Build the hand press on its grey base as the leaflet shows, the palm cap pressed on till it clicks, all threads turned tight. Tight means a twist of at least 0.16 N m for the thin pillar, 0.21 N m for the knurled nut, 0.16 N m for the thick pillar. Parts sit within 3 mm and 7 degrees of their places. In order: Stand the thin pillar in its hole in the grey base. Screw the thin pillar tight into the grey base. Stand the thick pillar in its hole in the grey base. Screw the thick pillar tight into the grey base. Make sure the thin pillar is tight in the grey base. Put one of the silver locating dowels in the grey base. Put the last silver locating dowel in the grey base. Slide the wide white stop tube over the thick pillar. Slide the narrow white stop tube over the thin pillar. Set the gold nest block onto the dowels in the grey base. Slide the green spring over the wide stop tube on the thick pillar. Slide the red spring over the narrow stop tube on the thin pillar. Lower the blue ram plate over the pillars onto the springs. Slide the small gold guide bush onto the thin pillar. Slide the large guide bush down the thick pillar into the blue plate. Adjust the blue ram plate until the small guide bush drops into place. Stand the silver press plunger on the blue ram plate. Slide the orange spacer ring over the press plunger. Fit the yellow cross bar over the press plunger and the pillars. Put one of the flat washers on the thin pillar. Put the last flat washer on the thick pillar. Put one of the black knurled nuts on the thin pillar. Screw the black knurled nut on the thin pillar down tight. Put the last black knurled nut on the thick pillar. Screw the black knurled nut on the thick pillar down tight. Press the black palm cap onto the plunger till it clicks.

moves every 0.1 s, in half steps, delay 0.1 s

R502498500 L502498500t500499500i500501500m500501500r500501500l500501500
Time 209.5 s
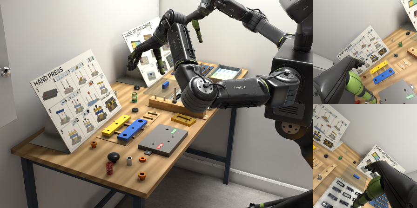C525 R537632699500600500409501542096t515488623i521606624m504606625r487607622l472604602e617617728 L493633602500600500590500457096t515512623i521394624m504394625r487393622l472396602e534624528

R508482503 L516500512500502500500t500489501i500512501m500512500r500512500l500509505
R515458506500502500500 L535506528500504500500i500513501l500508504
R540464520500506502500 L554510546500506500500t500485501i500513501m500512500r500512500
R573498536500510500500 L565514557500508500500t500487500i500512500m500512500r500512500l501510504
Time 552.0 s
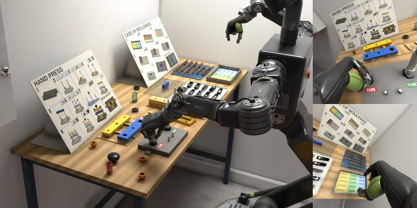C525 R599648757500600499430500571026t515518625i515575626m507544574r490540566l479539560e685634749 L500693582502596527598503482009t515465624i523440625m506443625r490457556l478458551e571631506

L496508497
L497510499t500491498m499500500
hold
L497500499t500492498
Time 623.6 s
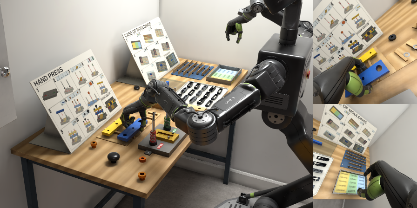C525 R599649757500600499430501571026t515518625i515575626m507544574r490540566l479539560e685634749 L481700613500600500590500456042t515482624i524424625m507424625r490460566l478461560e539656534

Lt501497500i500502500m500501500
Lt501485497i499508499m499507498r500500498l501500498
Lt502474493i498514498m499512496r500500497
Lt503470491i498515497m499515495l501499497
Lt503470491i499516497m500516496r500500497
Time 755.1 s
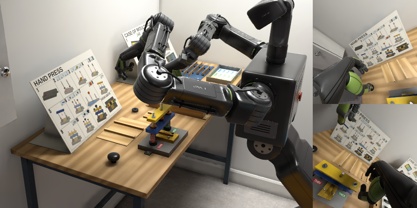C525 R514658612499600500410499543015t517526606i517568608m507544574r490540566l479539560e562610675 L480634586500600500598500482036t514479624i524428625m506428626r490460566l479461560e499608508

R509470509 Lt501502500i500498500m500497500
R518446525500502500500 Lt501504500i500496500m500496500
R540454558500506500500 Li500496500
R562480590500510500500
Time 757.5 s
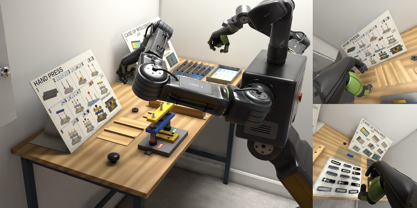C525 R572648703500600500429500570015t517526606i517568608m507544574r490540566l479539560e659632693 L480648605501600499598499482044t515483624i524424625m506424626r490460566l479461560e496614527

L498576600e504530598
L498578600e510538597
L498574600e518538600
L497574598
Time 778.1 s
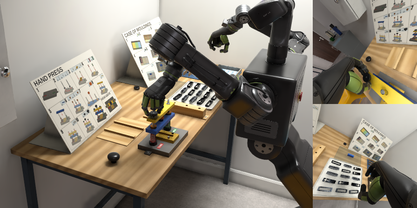C525 R572648702500600500429500570015t517526606i517568608m507544574r490540566l479539560e659633693 L500668582500600500584500554025t515474625i524433626m507434626r490460566l479461560e509585529

L501500497500558500500t501488496i499506498m499505497r500500498l500499498
L501498497500590500500t501481494i499510497m499508496r500500497l501500497e498508419
L501498497500604500500t500485496i499508498m500507498l501500497
L501498497501602502500t500485496i499509498m500507498r500500497l501500497e502528391
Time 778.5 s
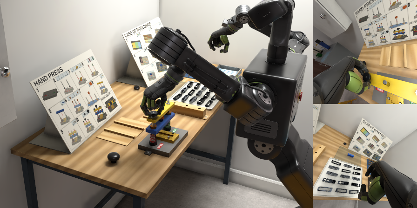C525 R572648702500600500429500570015t517526606i517568608m507544574r490540566l479539560e659633694 L501668582500600500600500507022t516471624i524434625m506435625r490460564l479461557e509587514

L501498497501578502500t500483495i499510498m500508497r500500497
L502498499500550500500t500481494i499511497m500509496l500500498
L500498500500536500500t500480493m500510496r500500497l500500498
L500498500502532499500l500500498
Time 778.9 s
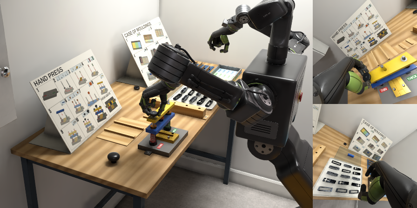C525 R572648702500600500429500570015t517526606i517568608m507544574r490540566l479539560e659633693 L501668582500600500590500457021t515471624i524434625m506435625r490460561l479461555e509592500

L501496497502532499500r500499497l500499498
L501496497500536500500e508514465
L502498499500552500500
L502498499500568500500i498511497r499499499l500499499e506544446
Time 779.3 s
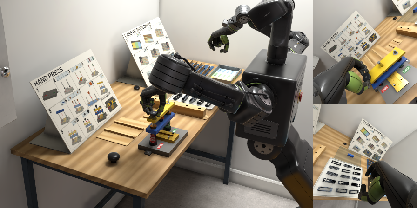C525 R572648702500600500429500570015t517526606i517568608m507544574r490540566l479539560e659633693 L501668582500600500576500435021t515471624i524435625m506435625r490459558l479460552e511597491

L501498497500572500500
L501498497500570500500
L502498499500566500500r500499499l500499499
L502498499500564500500
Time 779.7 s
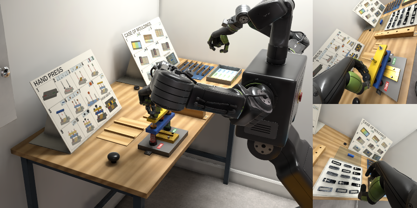C525 R572648702500600500429500570015t517526606i517568608m507544574r490540566l479539560e659633693 L501668582500600500534500406021t514471624i524435625m506435625r490459557l478459552e511605484

L502498499500564500500
L501498497500568500500
L501498497501576502500
L502498499501586502500e470528536
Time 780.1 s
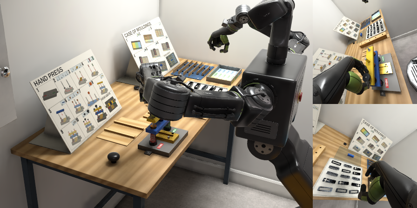C525 R572648702500600500429500570015t517526606i517568608m507544574r490540566l479539560e659633693 L501668582500600500487500401021t514471624i524435625m506435625r490458556l478458551e507612485

L502498499500596500500
L502498499500604500500e462518571
L502498499500608500500
L502498499501608502500e469502594
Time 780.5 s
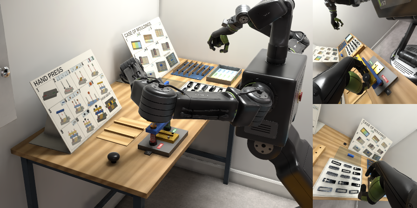C525 R571648702500600500429500570015t517526606i517568608m507544574r490540566l479539560e659633693 L500668582500600500425500434021t514471624i524435625m506435625r490458556l478458551e500616499

L502498499501608502500
L504498498499610503500e483494596
L504498498499610503500e489490595
L501498497497610504500
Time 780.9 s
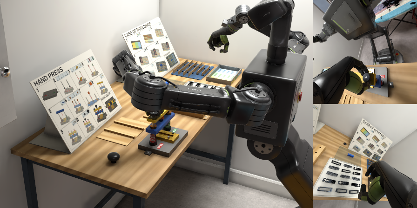C525 R571648702500600500429500570015t517526606i517568608m507544574r490540566l479539560e659633693 L500668582501600501400501508021t515472624i524436625m506436625r490458556l478458551e496616519

L501498497499608503500e503478578
L504498498499600503500e515448566
L503498496499564503500
L501498497499526503500e508478516
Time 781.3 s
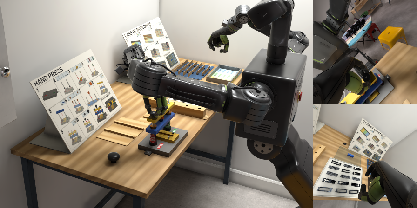C525 R572648702500600500429500570015t517526606i517568608m507544574r490540566l479539560e659633693 L500668583501600501432500573021t516472624i524435625m506436625r490458556l478458551e497610531

Lt500478493m500507497r500499500
hold
L501496497499496503500t499483495i499508498m500506498
L502492495500488504500t500494498i500503499m500502499
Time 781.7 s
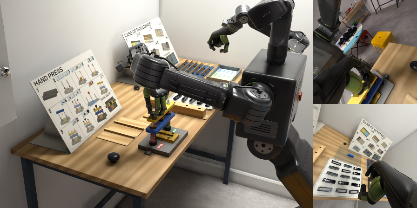C525 R572648702500600500429500570015t517526606i517568608m507544574r490540566l479539560e659633693 L500668583501600501436500576021t516472624i524435625m506436625r490457556l478458551e498609532

L501486493498472505500t500501500i500499500m500499500r500501500
L501482493500438504500t500503500i500497500m500497500
L502484495501404502500t501504500i500494500m500495500e501492445
L499492494503390501500t500505500i500494500m500494500r500501502l500502504e504492428
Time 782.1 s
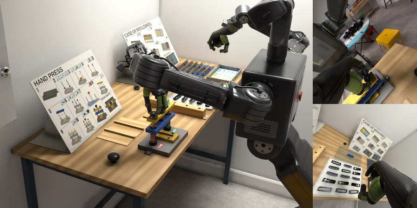C525 R572648703500600500429500570015t517526606i517568608m507544574r490540566l479539560e659632693 L501666582499600500414499552026t516475624i524433625m506434625r490458556l478458551e498608525

L497496495503388501500t499503500r500501506l500501503e507496415
L498498496503388501500m500497500r500501506l501502506
L501498497502386499500r500501503l501500503
L501500497502386499500r500500502l500500503
